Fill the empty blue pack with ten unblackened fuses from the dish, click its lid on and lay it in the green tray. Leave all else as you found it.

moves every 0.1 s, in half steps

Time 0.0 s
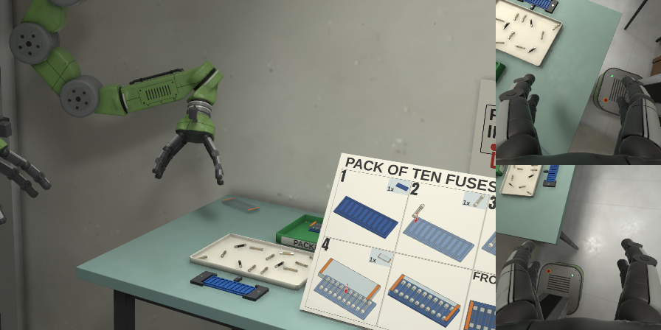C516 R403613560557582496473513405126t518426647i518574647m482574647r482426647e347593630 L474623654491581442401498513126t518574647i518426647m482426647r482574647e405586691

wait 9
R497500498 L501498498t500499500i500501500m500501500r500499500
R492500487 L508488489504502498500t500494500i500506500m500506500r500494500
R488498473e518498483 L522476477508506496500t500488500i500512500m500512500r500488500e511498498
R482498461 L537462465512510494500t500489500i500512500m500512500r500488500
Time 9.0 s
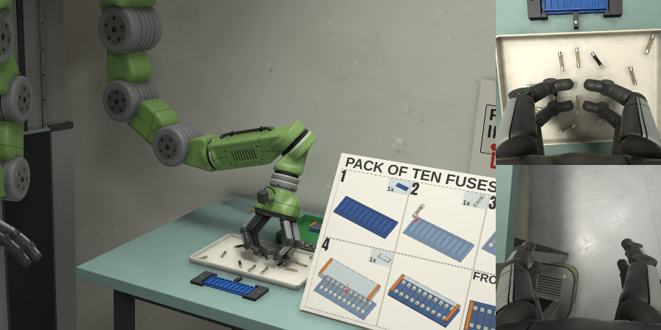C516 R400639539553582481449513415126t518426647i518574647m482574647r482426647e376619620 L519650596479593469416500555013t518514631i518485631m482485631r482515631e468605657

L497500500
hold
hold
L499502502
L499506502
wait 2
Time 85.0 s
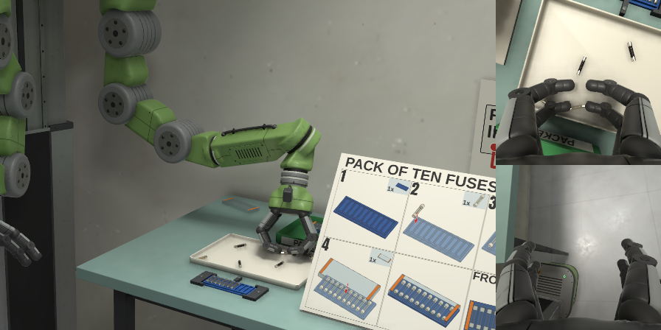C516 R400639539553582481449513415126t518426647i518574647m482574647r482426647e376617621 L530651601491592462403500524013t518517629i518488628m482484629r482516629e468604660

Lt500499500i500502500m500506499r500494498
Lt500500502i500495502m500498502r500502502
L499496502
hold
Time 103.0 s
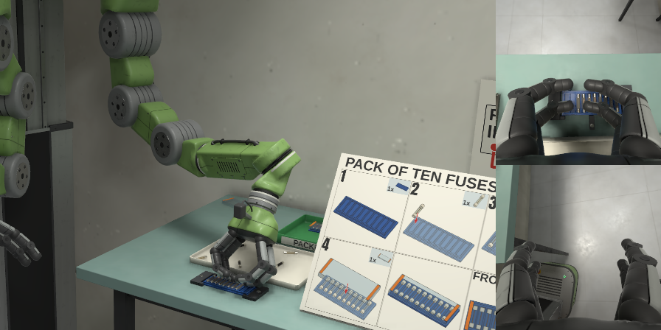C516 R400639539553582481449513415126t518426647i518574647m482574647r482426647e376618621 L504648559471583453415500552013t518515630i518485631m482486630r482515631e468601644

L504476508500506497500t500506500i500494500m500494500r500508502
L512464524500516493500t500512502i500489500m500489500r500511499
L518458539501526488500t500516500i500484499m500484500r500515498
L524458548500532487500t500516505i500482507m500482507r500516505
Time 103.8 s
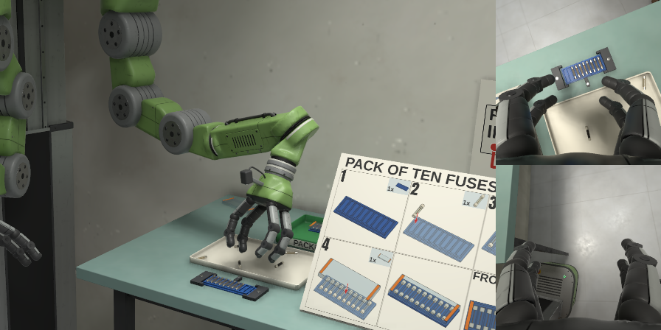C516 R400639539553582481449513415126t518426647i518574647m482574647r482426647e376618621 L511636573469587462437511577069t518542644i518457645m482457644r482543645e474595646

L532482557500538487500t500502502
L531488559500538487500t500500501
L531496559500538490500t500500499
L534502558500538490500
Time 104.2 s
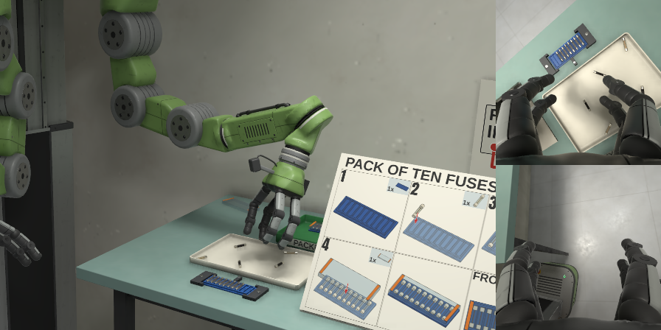C516 R400639539553582481449513415126t518426647i518574647m482574647r482426647e376618621 L518633585468590470461517591073t518545647i518456647m482456647r482544646e477592648

L533508555502538491500
L530514553502536491500e519482504
L525518546502532494500e516480505
L519518537501524496500e512486504
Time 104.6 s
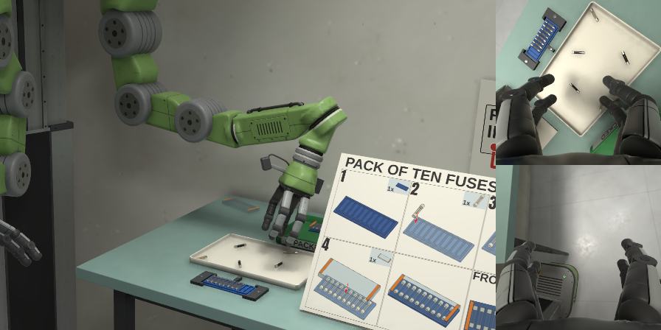C516 R400639539553582481449513415126t518426647i518574647m482574647r482426647e376617621 L526636597466592480490518598072t518544646i518456647m482456647r482544646e481588649

L514514525502516497500e509494502
Le506496499
hold
hold
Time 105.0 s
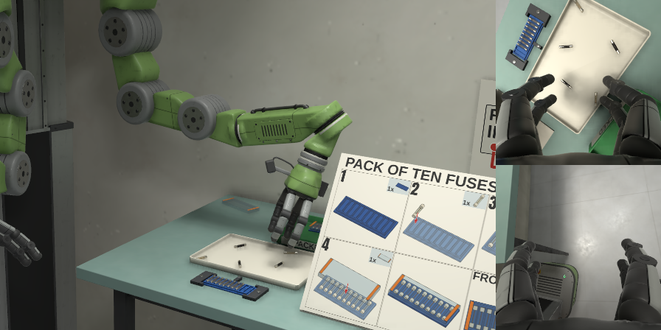C516 R400639539553582481449513415126t518426647i518574647m482574647r482426647e376616621 L528638600466592483497517598072t518544646i518456647m482456647r482544646e483587650

hold
hold
hold
L495514504
L494528505498502499500
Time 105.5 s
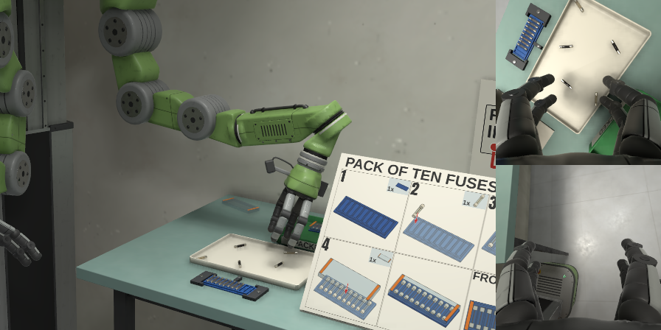C516 R400639539553582481449513415126t518426647i518574647m482574647r482426647e376616621 L527639600466593483497517598072t518544646i518456647m482456647r482544646e482588650

L494532505
L496524502
L497516500
L500512500
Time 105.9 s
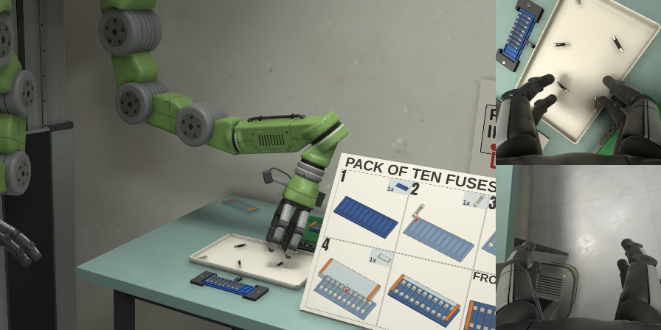C516 R400639539553582481449513415126t518426647i518574647m482574647r482426647e376616621 L527644601466593483498517598072t518544646i518456647m482456647r482542646e481592650

L504506498
L508504496r500503501
L508502493500500500500r500504501
L504500491r500505501
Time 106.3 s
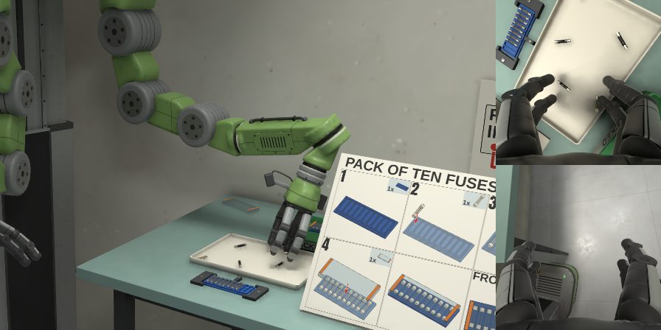C516 R400639539553582481449513415126t518426647i518574647m482574647r482426647e376616621 L528645599466593483497517598072t518544646i518456647m482456647r482541647e483591649

L501500488r500505500
L501500486r500504500
L501500486
L502500484r500499500
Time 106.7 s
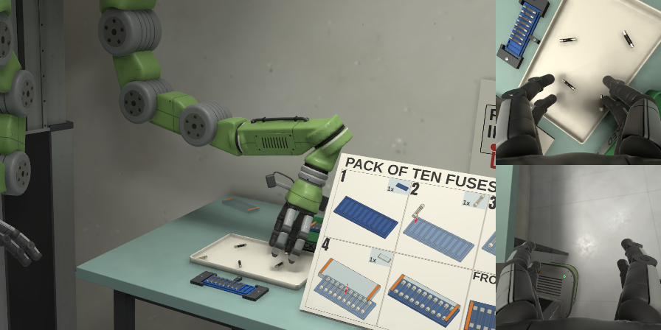C516 R400639539553582481449513415126t518426647i518574647m482574647r482426647e376616621 L528645597466593483497517599072t518544646i518456647m482456647r482549647e484590647

L502502484r500496500
L501502486r500495500
L499500484r500493501
L500502483r500492501
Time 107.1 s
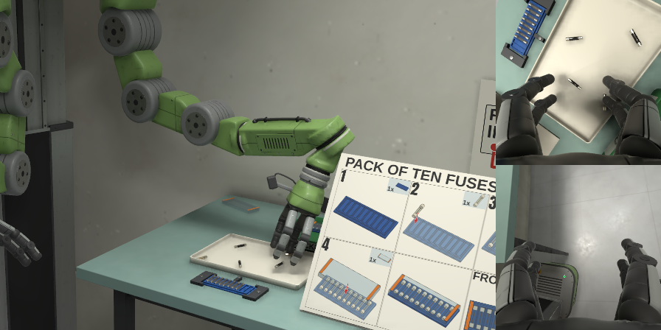C516 R400639539553582481449513415126t518426647i518574647m482574647r482426647e376616621 L529645594466593484497516599072t518544646i518456647m482456647r482548646e485589645

L502502484r500493501
L501500486
L501500486r500495500
L500498487r500498500
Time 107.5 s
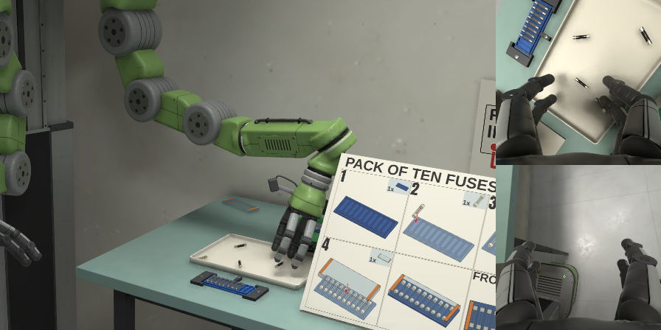C516 R400639539553582481449513415126t518426647i518574647m482574647r482426647e376617621 L529645591466593484497517599072t518544646i518456647m482456647r482544647e486589643

L499492494
L499482502
L498470509r500501500
L498462513r500502500
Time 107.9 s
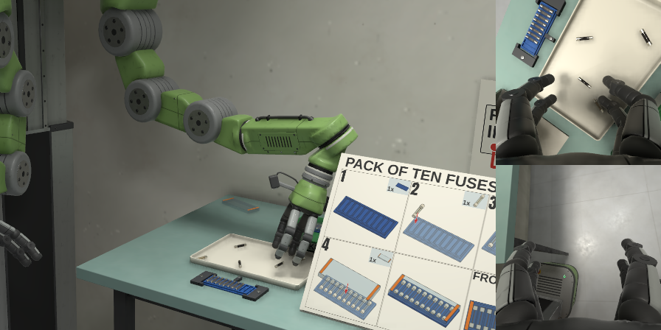C516 R400639539553582481449513415126t518426647i518574647m482574647r482426647e376616621 L530642590466593483498517598072t518544646i518456647m482456647r482542647e486587643

L499460512
L498464509
L498478503
L499490502
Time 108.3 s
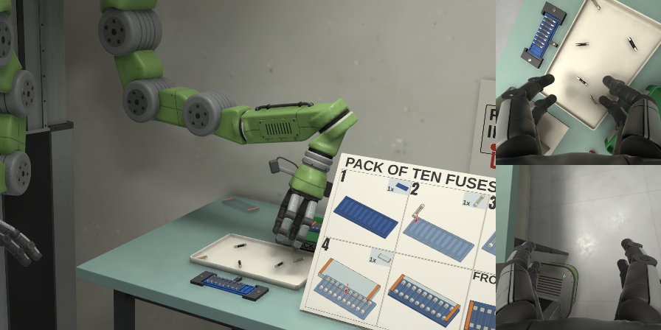C516 R400639539553582481449513415126t518426647i518574647m482574647r482426647e376616621 L530635592467593483498517598072t518544646i518456647m482456647r482543647e486584644

hold
hold
L497500500500492500500t500497496i500503496m500503496r500498496
L496504502500484503500t500493491i500508489m500508489r500492489
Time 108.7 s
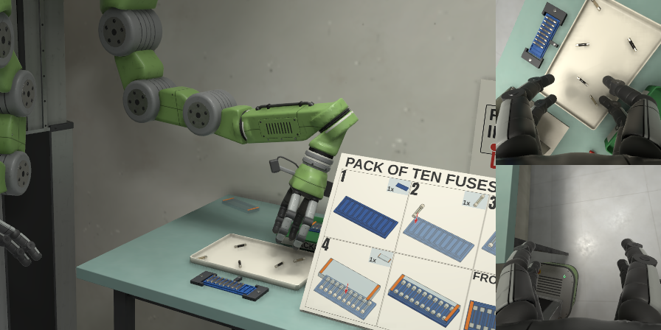C516 R400639539553582481449513415126t518426647i518574647m482574647r482426647e376616621 L530635591467593482496517598071t518543645i518457646m482457646r482543646e486584644

L496508502500474503500t500489487i500512485m500512485r500489485
L498512503502468504500t500489488i500511488m500511488r500489488
L499514504505464504500t500491493i500510493m500510493r500490493
L501516506506464505500i500510498m500510498r500490498
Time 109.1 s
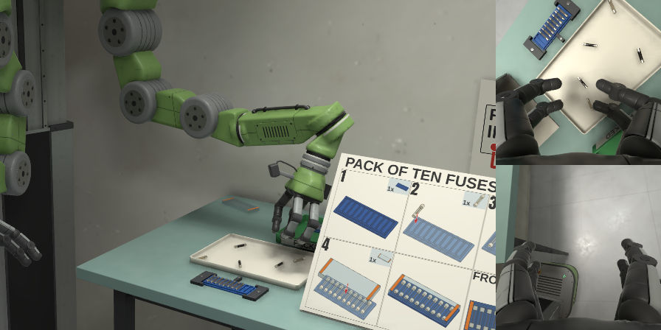C516 R400639539553582481449513415126t518426647i518574647m482574647r482426647e376616621 L529637591468592477478516596046t518531632i518469632m482470632r482531632e484586647

L506518509508464506500i500511499m500511499r500489499
L509518512508466509500t500497500i500512500m500512500r500488500
L512516514511468508500t500495500i500505500m500505500r500495500
L512516514511470508500t500493500i500505500m500505500r500495500
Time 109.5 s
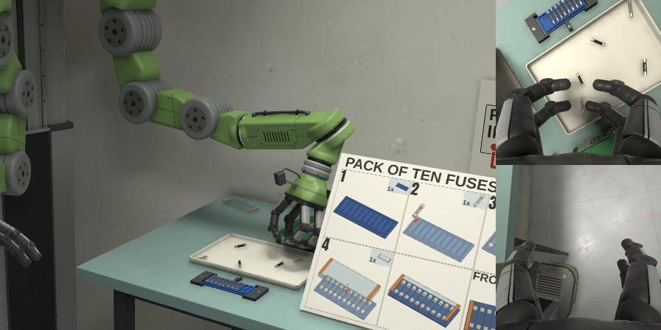C516 R400639539553582481449513415126t518426647i518574647m482574647r482426647e376616621 L531641594469592476451507587027t518526631i518483631m482483631r482517631e484587648

L512514511510476507500t500490500i500503500
L509510512508484506500t500499499i500503499m500503499r500497499
L505502506504492501500t500498498i500507497m500507497r500493497
Lt500497500i500501500m500501500r500499500
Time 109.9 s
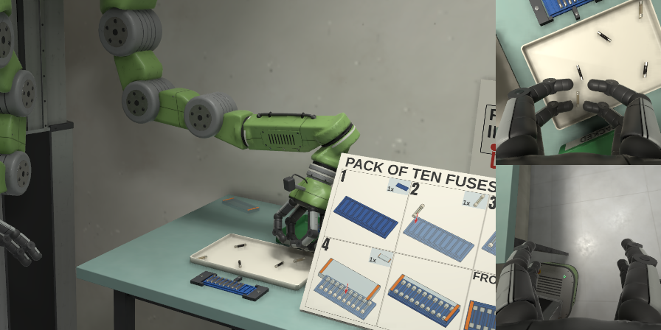C516 R400639539553582481449513415126t518426647i518574647m482574647r482426647e376616621 L534644596468592477441500580018t518520630i518486630m482486630r482514630e486586648

Lt500498500i500501500m500501500r500499500
L497500500500500500500t500496499i500503499m500503499r500497499
Lt500499500i500499501m500499501r500502501
Lt500497501i500498501m500498501
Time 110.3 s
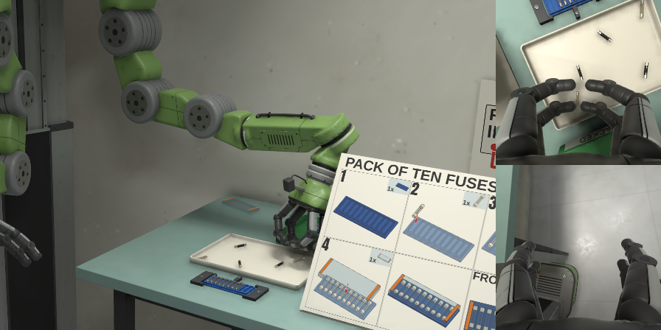C516 R400639539553582481449513415126t518426647i518574647m482574647r482426647e376616621 L533644595469592477440500580011t518516630i518489629m482489629r482511629e486586648

L499498502
hold
L499498502500498500500
L498504499500490500500e495514504
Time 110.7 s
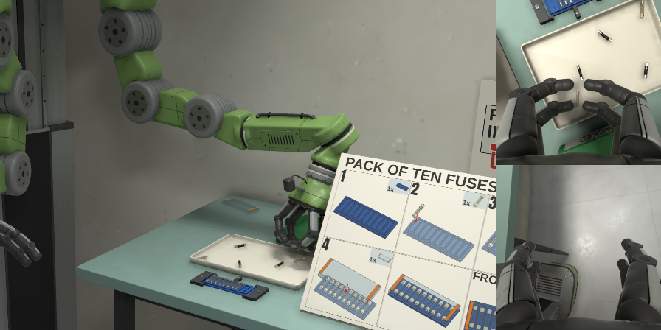C516 R400639539553582481449513415126t518426647i518574647m482574647r482426647e376616621 L534644595469592476439500580012t518514631i518486631m482486630r482514631e486586648

L498512499500480500500
L498516499500474500500
L500514497500476500500
L500518497500484500500
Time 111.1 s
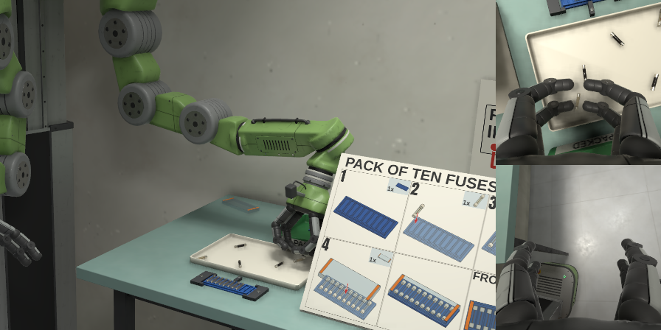C516 R400639539553582481449513415126t518426647i518574647m482574647r482426647e376617621 L534647595472592472428500570012t518514631i518486631m482486631r482514631e484590650

L498520499
L499518502
L499512502
hold
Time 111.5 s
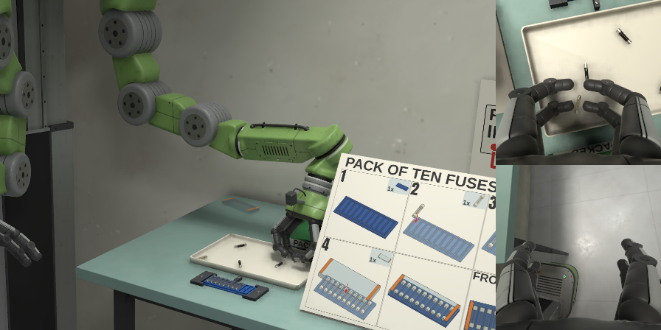C516 R400639539553582481449513415126t518426647i518574647m482574647r482426647e376617621 L534651595473592472426499568012t518514631i518486631m482486630r482515631e483591650

L497502500
hold
Lt500495499i500505500m500505500r500495500
hold
Lt500495500i500505500
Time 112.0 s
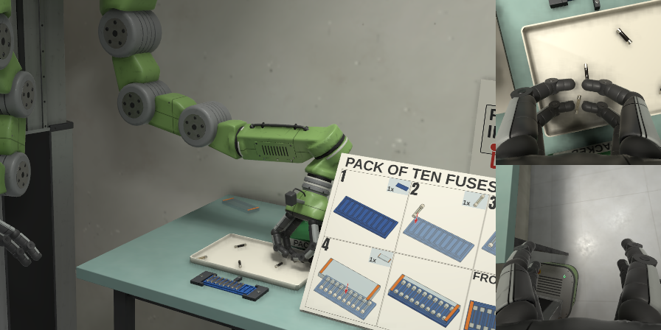C516 R400639539553582481449513415126t518426647i518574647m482574647r482426647e376617621 L534651594473592472426500567008t518512630i518488631m482488630r482513630e483592650

Lt500497500i500505500m500505500r500495500
Lt500497501i500505500m500504501r500496501
Lt500497500i500505500m500504501r500496501
L499498502t500499500i500501500m500500501r500499500
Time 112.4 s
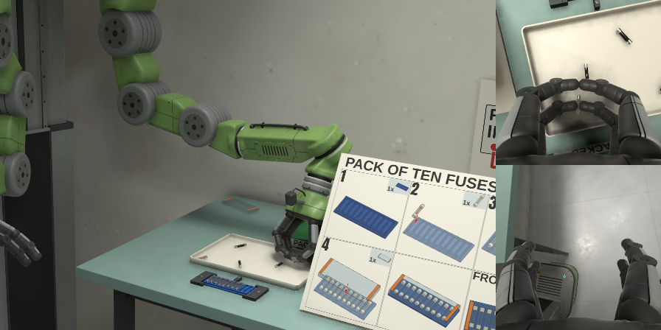C516 R400639539553582481449513415126t518426647i518574647m482574647r482426647e376617621 L534650594474592472426500567000t518507631i518493631m482492631r482509631e483591650

L497490500t500499499i500503498m500503498r500497498
L497482500t500500498
L497476500t500498499i500504498m500505498r500496498
L499476502t500498499i500504498
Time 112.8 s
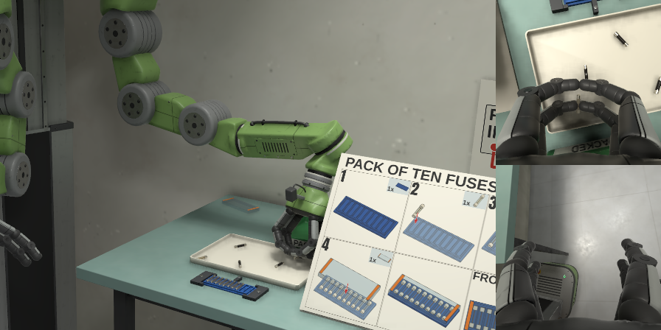C516 R400639539553582481449513415126t518426647i518574647m482574647r482426647e376617621 L534648594473592471426500568000t518507630i518494631m482492631r482509631e483590650

L499474502m500504498
L499478502
hold
hold
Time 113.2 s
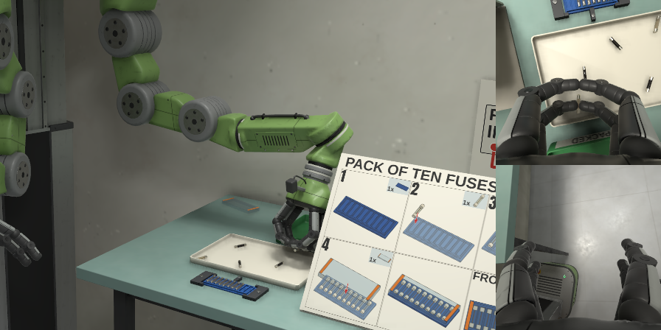C516 R400639539553582481449513415126t518426647i518574647m482574647r482426647e376617621 L534644595473592471426500568000t518507631i518494631m482492631r482509631e483588650

hold
hold
L484492481497498500500
L469484459494494501500
